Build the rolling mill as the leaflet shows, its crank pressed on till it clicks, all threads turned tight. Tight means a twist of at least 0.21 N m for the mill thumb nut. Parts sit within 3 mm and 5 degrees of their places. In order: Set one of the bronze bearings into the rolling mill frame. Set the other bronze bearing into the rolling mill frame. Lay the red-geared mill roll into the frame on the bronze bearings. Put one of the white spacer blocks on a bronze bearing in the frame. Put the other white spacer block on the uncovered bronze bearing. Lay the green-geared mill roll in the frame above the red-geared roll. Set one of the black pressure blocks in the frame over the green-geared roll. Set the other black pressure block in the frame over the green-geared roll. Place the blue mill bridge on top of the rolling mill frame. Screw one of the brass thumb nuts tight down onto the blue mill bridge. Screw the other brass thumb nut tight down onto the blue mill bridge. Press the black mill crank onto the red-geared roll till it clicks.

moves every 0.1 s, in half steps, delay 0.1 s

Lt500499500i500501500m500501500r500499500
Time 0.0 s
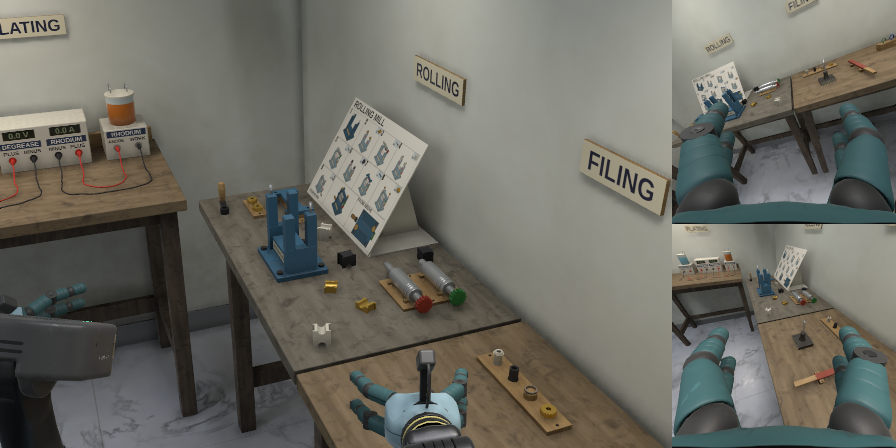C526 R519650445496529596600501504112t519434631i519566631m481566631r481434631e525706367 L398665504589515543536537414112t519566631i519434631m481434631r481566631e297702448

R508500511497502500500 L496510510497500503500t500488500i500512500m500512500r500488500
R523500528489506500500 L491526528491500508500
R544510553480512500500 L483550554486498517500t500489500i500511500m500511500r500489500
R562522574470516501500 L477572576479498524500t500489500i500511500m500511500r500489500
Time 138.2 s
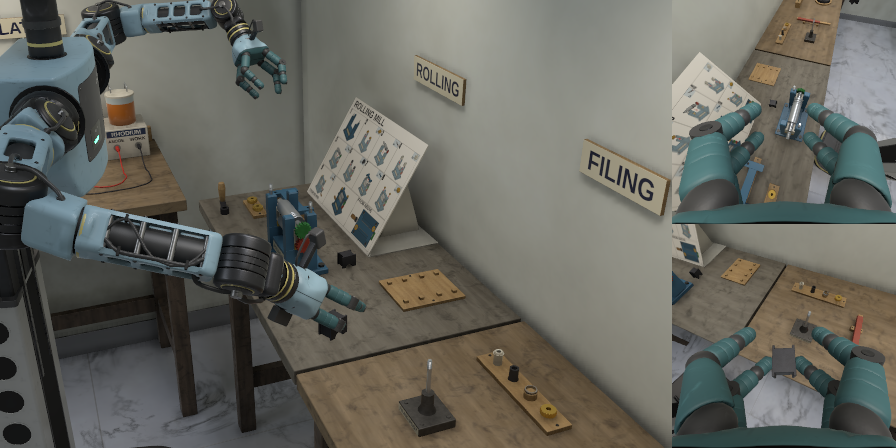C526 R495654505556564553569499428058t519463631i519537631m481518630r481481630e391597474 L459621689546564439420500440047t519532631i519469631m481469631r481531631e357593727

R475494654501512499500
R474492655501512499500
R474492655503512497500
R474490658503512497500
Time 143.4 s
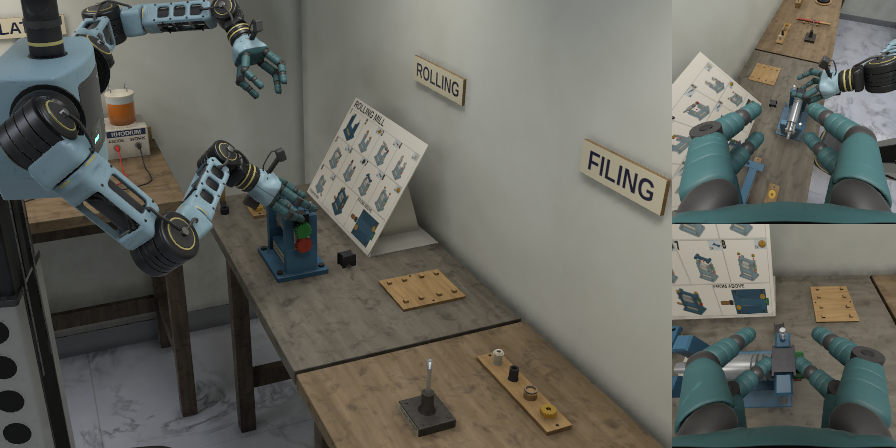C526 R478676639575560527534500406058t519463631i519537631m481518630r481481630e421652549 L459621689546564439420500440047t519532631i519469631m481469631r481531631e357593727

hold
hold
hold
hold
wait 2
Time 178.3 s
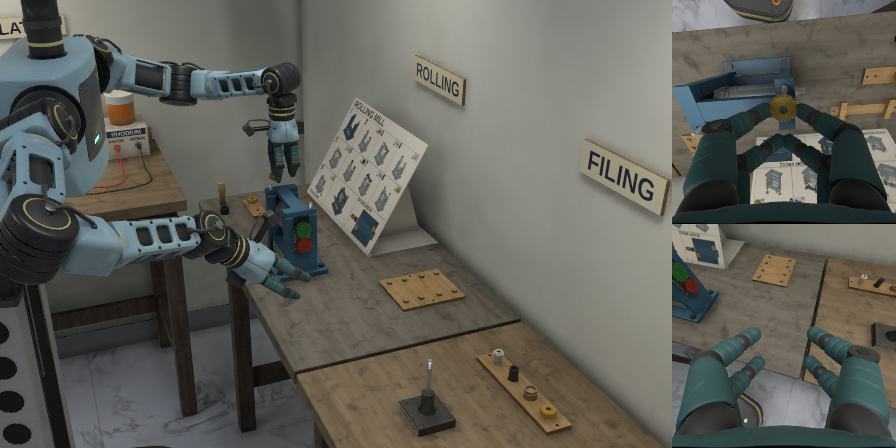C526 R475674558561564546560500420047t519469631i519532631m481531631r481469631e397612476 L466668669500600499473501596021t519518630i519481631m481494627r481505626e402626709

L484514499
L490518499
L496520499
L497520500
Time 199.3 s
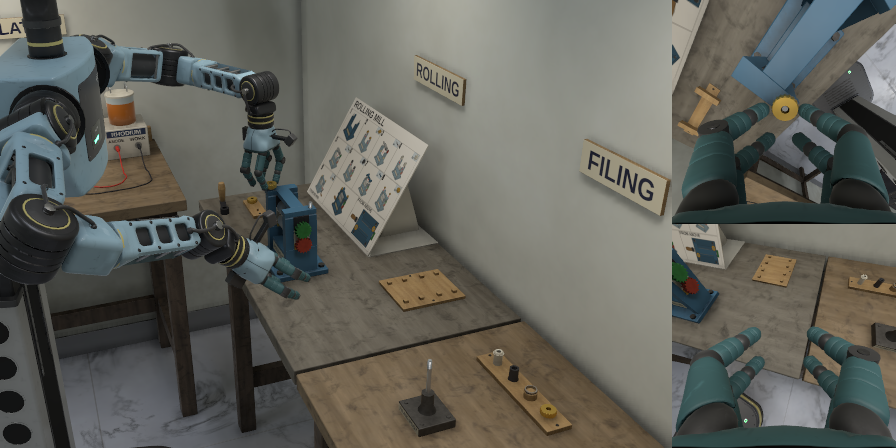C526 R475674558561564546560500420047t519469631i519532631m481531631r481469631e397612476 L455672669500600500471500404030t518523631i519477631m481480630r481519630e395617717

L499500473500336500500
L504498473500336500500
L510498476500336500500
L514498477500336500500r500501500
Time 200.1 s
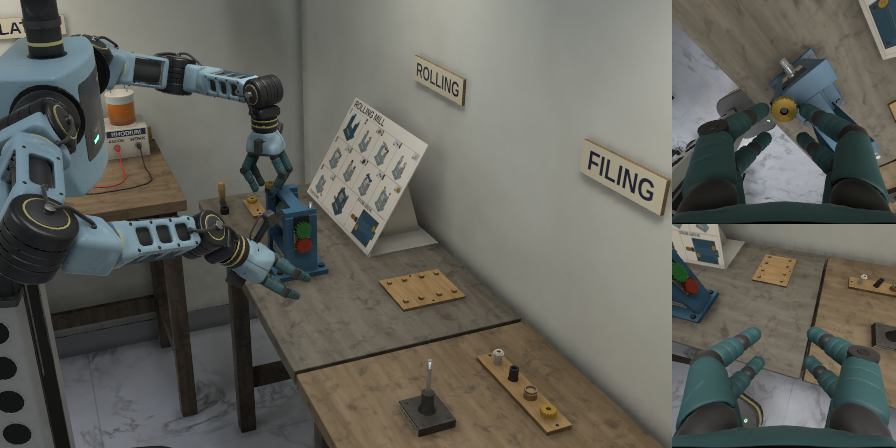C526 R475674558561564546560500420047t519469631i519532631m481531631r481469631e397612476 L459672662500600500599500488030t518523631i519477631m481478630r481523631e401621712

L524498507500336500500
L523498511499336499500
L518498516500336497500
L515500521501336499500
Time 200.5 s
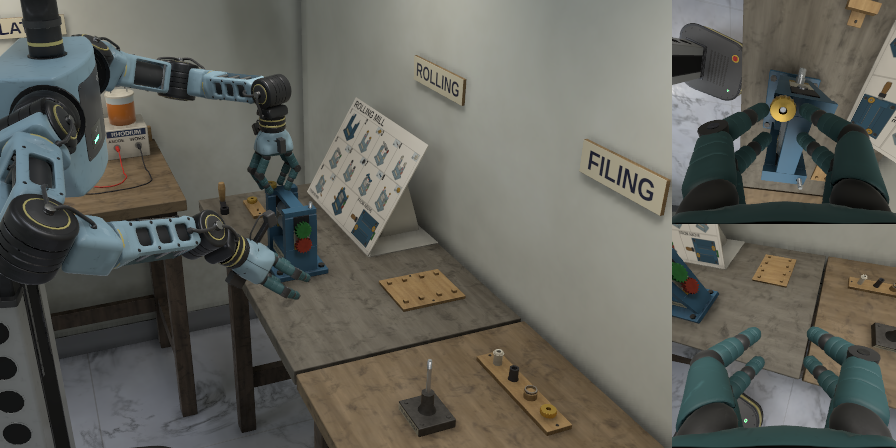C526 R475674558561564546560500420047t519469631i519532631m481531631r481469631e397612476 L463672664500600500573500569030t518523631i519477631m481478630r481523631e402624710

L510500527500336500500
L504500527500336500500
L496500527500338500500
L491498525500346500500
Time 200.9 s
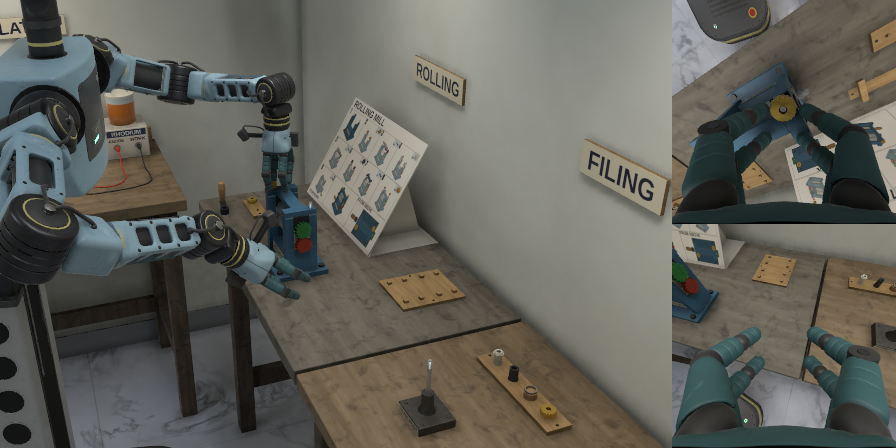C526 R475674558561564546560500420047t519469631i519532631m481531631r481469631e397612476 L464672667500600500494500600030t518523631i519477631m481478630r481523631e401626710

L491498520500386500500
L493498510500432500500
L496500504
hold
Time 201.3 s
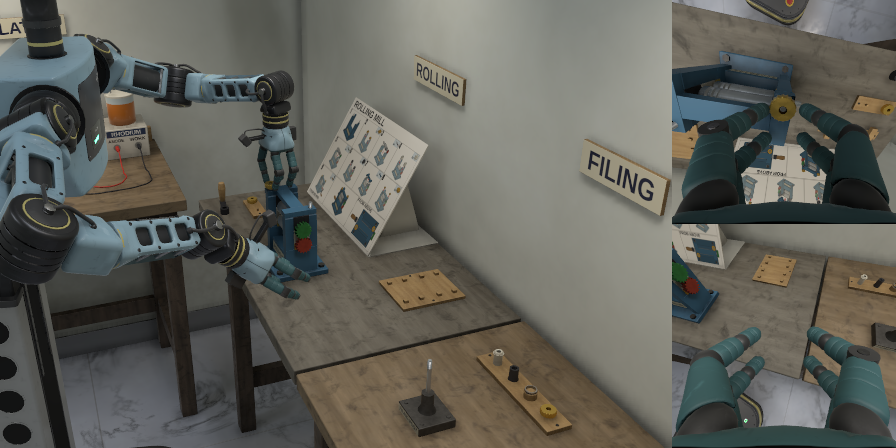C526 R475674558561564546560500420047t519469631i519532631m481531631r481469631e397612476 L463672670500600500447500585030t518523631i519477631m481478630r481523631e399627710

hold
hold
Lt500495500i500505500m500504500r500495500
Lt500490500r500491500
Lt500496500i500505500r500496500
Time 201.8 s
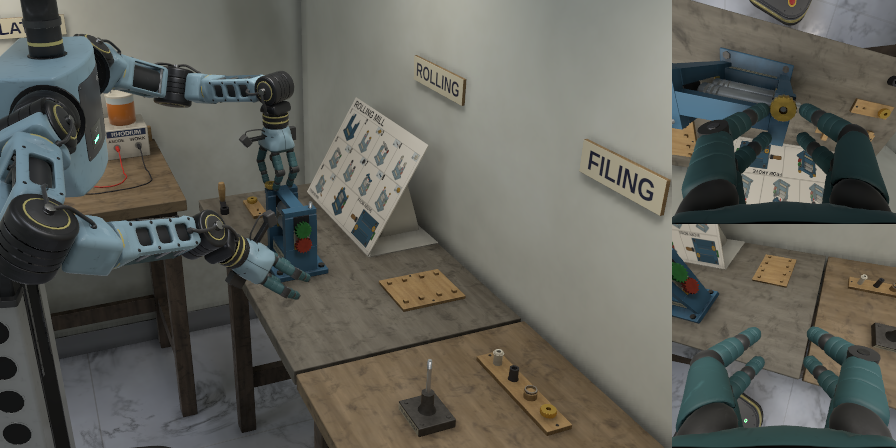C526 R475674558561564546560500420047t519469631i519532631m481531631r481469631e397612476 L463672670500600500446500584027t518521631i519478631m481479630r481521631e399627710

L497500500500510497500t500501500i500500499m500504500r500496500
L501500493500550497500r500497501
L504500484500596500500m500503501
L504500479500634500500t500499500i500501500m500501501r500499500
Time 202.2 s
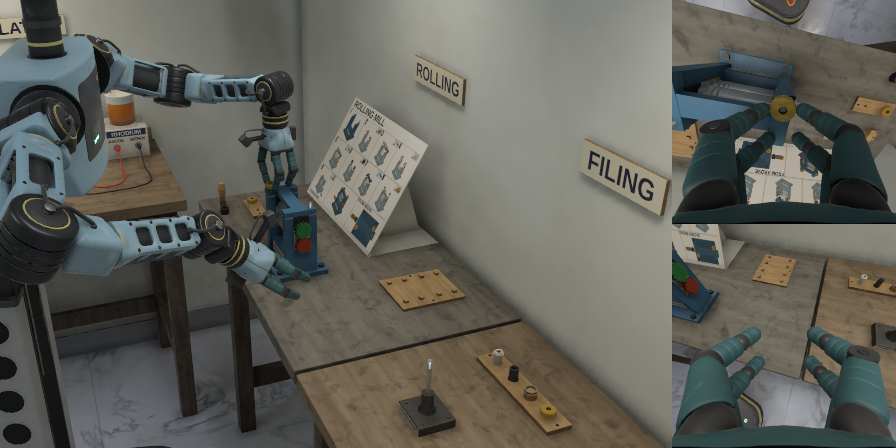C526 R475674558561564546560500420047t519469631i519532631m481531631r481469631e397612476 L464672669501600500456500590027t518521631i519478631m481483630r481516631e400627710

L500500475500652500500t500491497i500513496m500510496r500490495
L494498475500660500500t500483494i500525491m500522490r500478489
L489498474500662500500t500478490i500533484m500528483r500472483
L483498477500664500500t500480491m500521487r500479487
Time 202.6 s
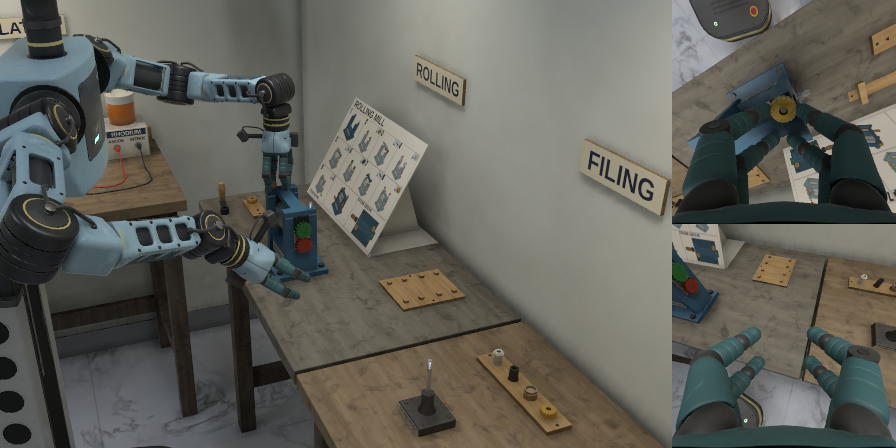C526 R475674558561564546560500420047t519469631i519532631m481531631r481469631e397612476 L464672666500600500534500594022t518518630i519480631m481494627r481505627e402625710

L477498480500664500500t500479491
L473498487500664500500m500519489r500481489
L470498490501662499500
L469498497500662500500
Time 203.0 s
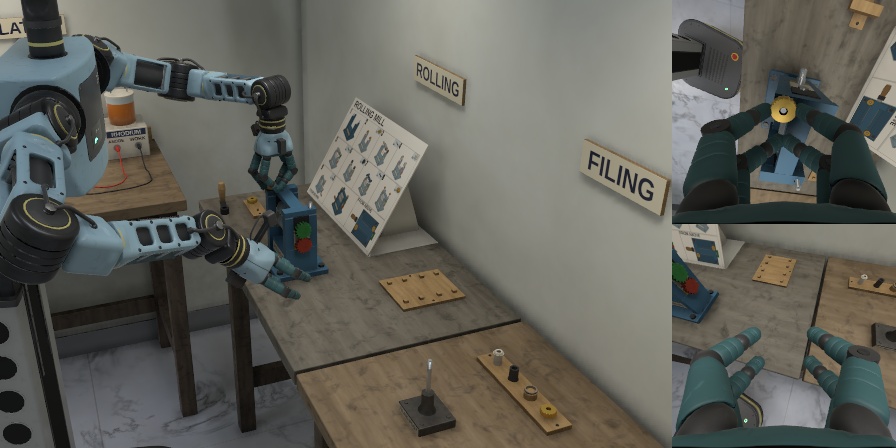C526 R475674558561564546560500420047t519469631i519532631m481531631r481469631e397612476 L461672663500600500594500534021t518518630i519481631m481494627r481504627e401623711

L469498503500662500500
L470498510500664500500
L473498515500664500500
L476498521500664500500
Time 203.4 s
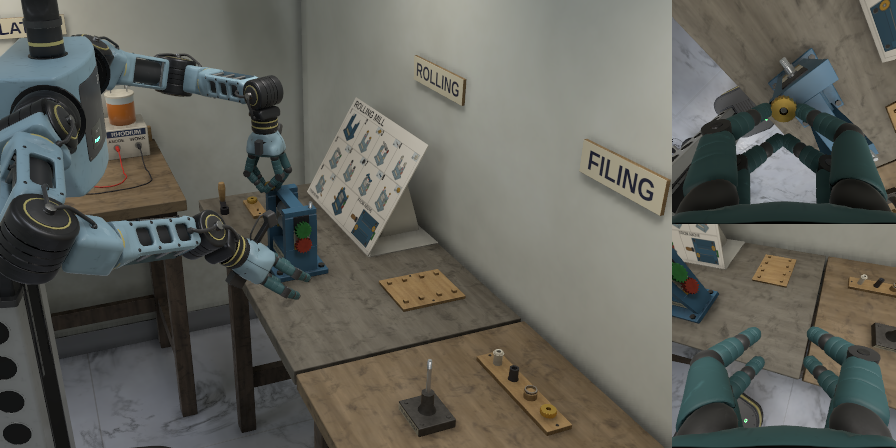C526 R475674558561564546560500420047t519469631i519532631m481531631r481469631e397612476 L457672663500600500587500450021t518518630i519481630m481494627r481504627e399620714

L480498525500664500500
L486498528501664499500
L491498531501662499500
L498498530501662499500
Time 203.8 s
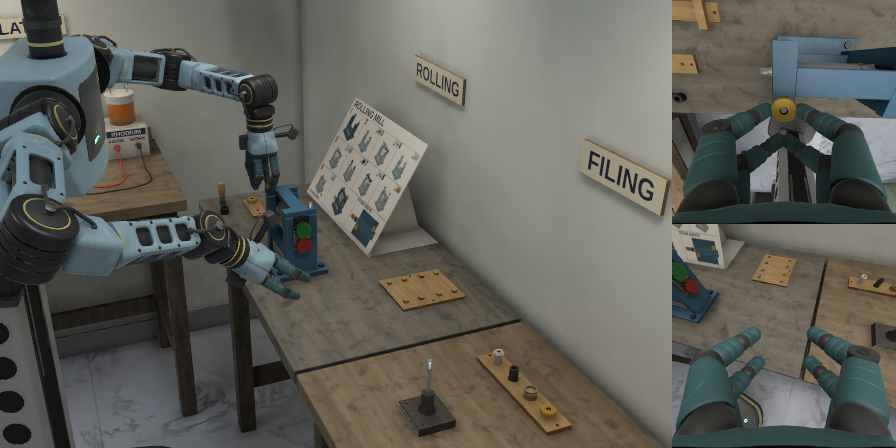C526 R475674558561564546560500420047t519469631i519532631m481531631r481469631e397612476 L455672666500600500516500401021t519518630i519481630m481494627r481504627e396618717

L504498530501662501500
L510498527501664501500
L515498524500664500500e507482501
L520498520500664500500
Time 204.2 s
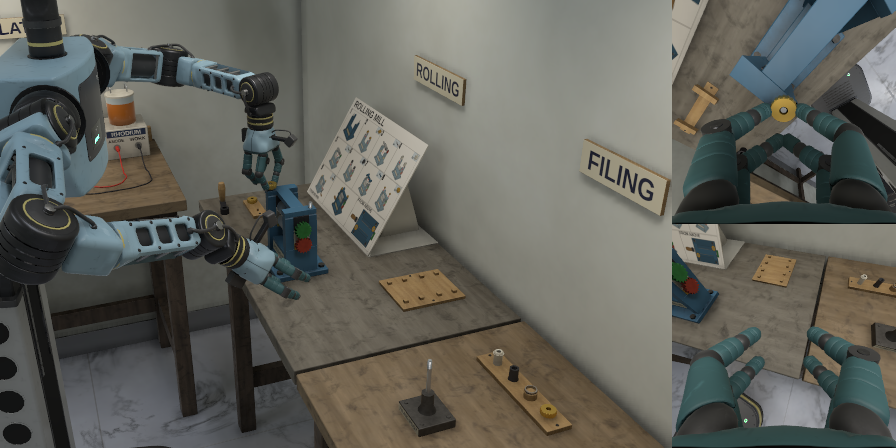C526 R475674558561564546560500420047t519469631i519532631m481531631r481469631e397612476 L456672670500600500435500424021t519518630i519481631m481494627r481504627e395616717

L523498514501662499500
L524498507501664499500
L524498502501656499500
L517498497500616500500
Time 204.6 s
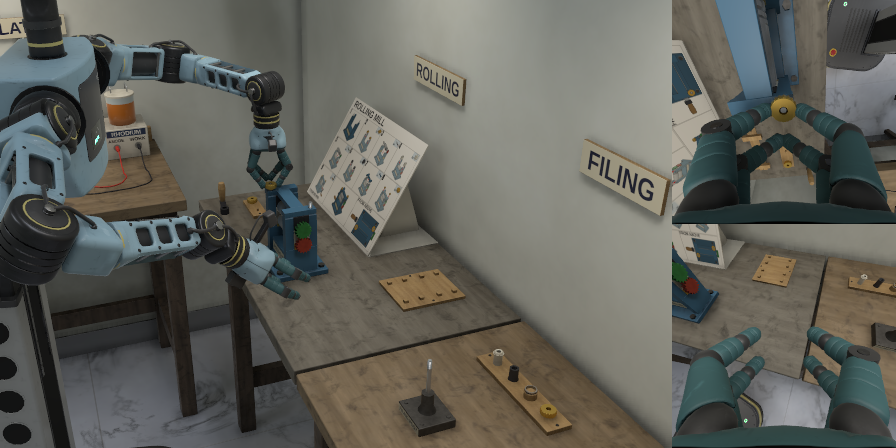C526 R475674558561564546560500420047t519469631i519532631m481531631r481469631e397612476 L459672672500600500400500501021t519518630i519481631m481494627r481504627e397614717

hold
L503498500
Lt500485495i500524490m500512494r500489494
Lt500491498i500515495m500504499r500497499
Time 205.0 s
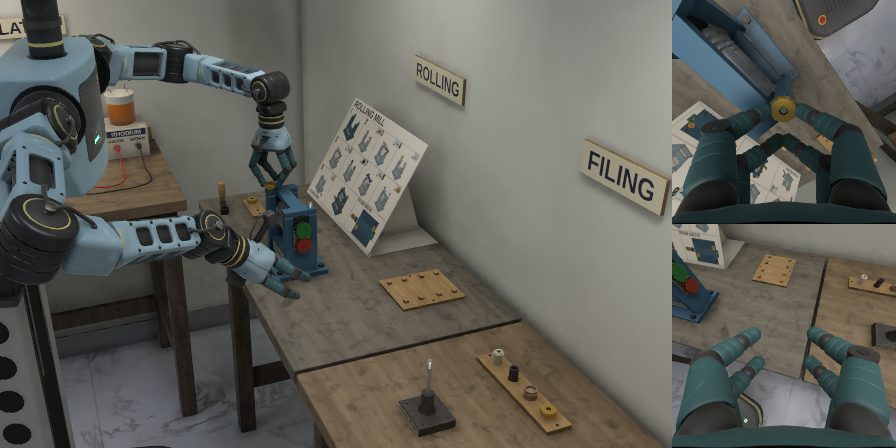C526 R475674558561564546560500420047t519469631i519532631m481531631r481469631e397612476 L461673672500600500408500539021t519518630i519481631m481494627r481504627e399614716

hold
Lt500492498i500513496r500496498
Lt500497499i500505499m500502499r500498499
L496498501499492499500t500501500i500499500m500500499r500500499
L490498504499452499500t500503500i500497500m500497500r500502500
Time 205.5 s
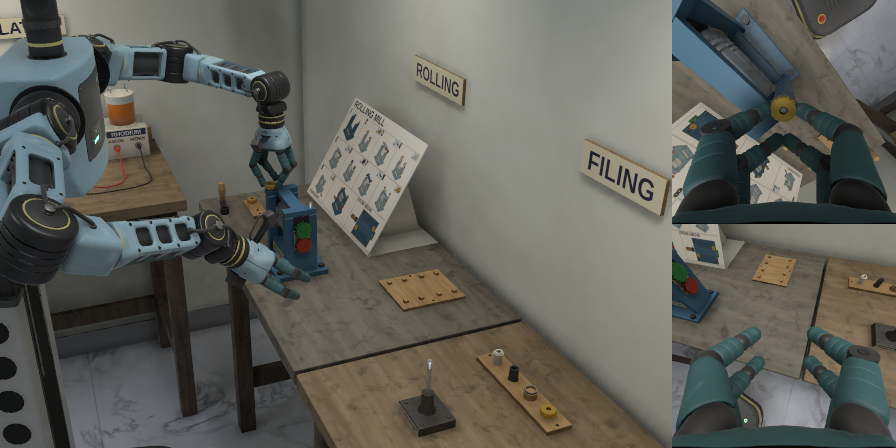C526 R475674558561564546560500420047t519469631i519532631m481531631r481469631e397612476 L461672672500600500408500539024t519519631i519479631m481492628r481506628e399614716

L483498506500406500500t500504500i500496500m500496500r500504500
L476498504499366501500t500503499
L472498500499348501500i500499500
L472498491500340500500t499500500i500501500m500492502r500510502
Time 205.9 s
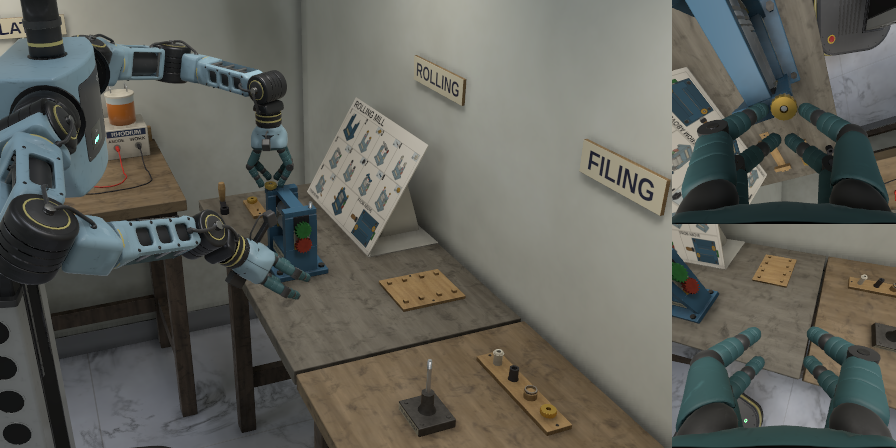C526 R475674558561564546560500420047t519469631i519532631m481531631r481469631e397612476 L458672672500600500402500482031t519523631i519476631m481489628r481509628e396614717

L473498487500338500500m500490502r500511502
L477500483500336500500t500500501r500511503
L482500479500336500500m500493501r500507502
L487500476500336500500m500496501r500505501
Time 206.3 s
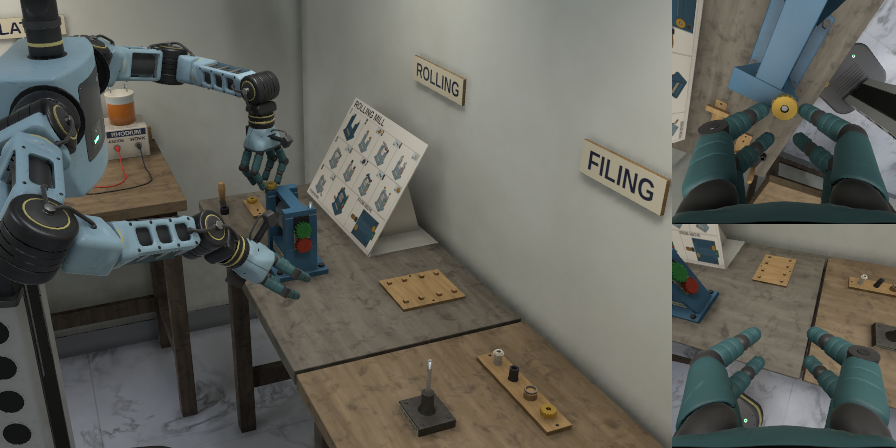C526 R475674558561564546560500420047t519469631i519532631m481531631r481469631e397612476 L455672670500600500450500413030t518523631i519477631m481480630r481520630e395616718

L493500473500336500500e513510490
L500498472500336500500
L504500473499336501500
L510498476500336500500
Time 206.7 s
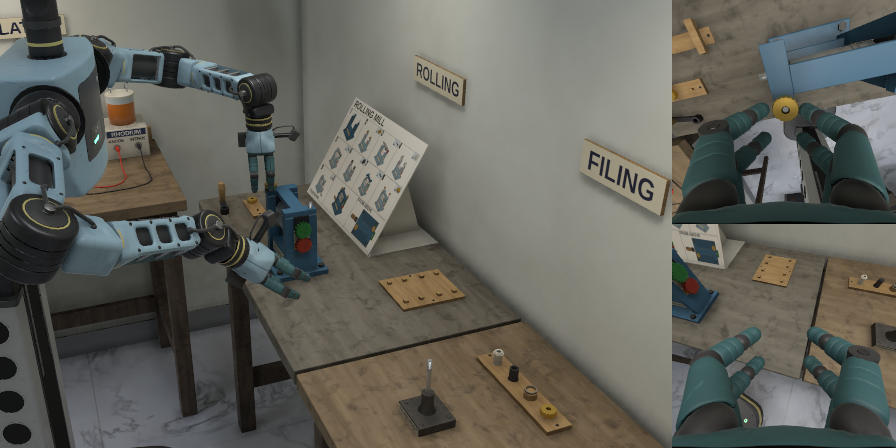C526 R475674558561564546560500420047t519469631i519532631m481531631r481469631e397612476 L455672666500600500535500406030t519523631i519477631m481478631r481523631e397618716

L516500479500336500500
L520498483500336500500
L523500489500336500500
L525498494500336500500
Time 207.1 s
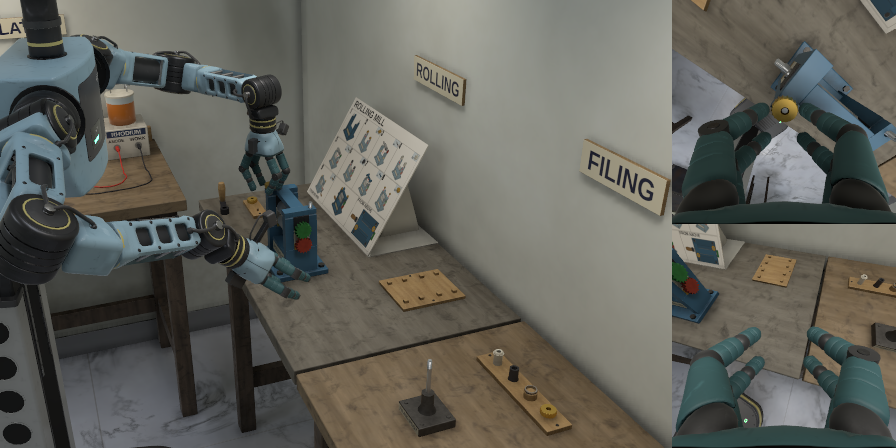C526 R475674558561564546560500420047t519469631i519532631m481531631r481469631e397612476 L458672663500600500594500467030t519523631i519477631m481478631r481523631e400621713

L524500499500338500500
L523498506500338500500
L523500511500336500500
L520500517500336500500
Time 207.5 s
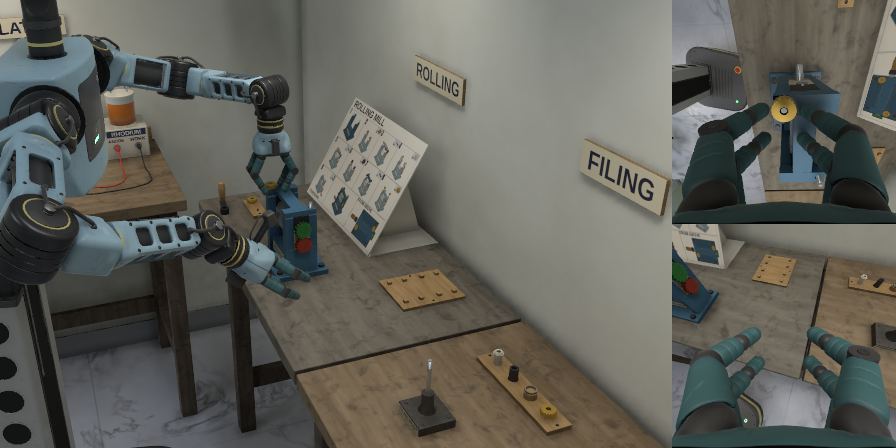C526 R475674558561564546560500420047t519469631i519532631m481531631r481469631e397612476 L462672663500600500586500551030t519523631i519477631m481478631r481523631e402623710

L515500521500336500500
L510498527501336499500
L504498527501336499500
L496498527500338500500
